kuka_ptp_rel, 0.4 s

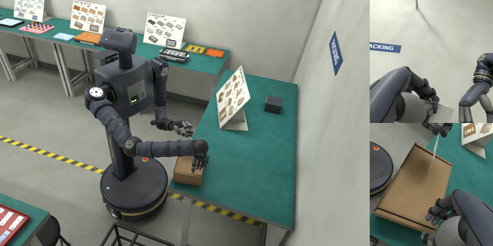R joints 72 11 -56 54 80 -99 -70, 602 -75 932, 2 -26 -97, -33 91 -25, 18, tips 15 30 124, 21 63 125, 4 64 126, -12 64 121, -27 66 109. L joints -8 10 -43 123 85 44 -63, 464 31 1000, 92 -33 -19, -34 -48 -81, 0, tips 15 -45 121, 21 -53 124, 4 -55 124, -12 -52 122, -28 -54 109. Torso joints 680. Base. Camera 1073 -799 1956, -46 61 -65, 77 63 5

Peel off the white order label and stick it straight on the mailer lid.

R: PTP_REL {A1 -0.04, A2 0.13, A3 0.03, A4 -0.06, A5 0.02, A6 0.01, A7 -0.20}
R: GRIP(18.4)
L: PTP_REL {A1 8.85, A2 -0.92, A3 -3.11, A4 -7.97, A5 3.47, A6 4.16, A7 0.60}
L: GRIP(0.2)
L: SET_thumb({thumb_x 0.3, thumb_y -0.9, thumb_z -0.1})
L: SET_middle({middle_x 0.0, middle_y 1.8, middle_z 0.1})
L: SET_ring({ring_x 0.0, ring_y 1.1, ring_z 0.0})
L: SET_little({little_x 0.0, little_y 0.9, little_z 0.0})
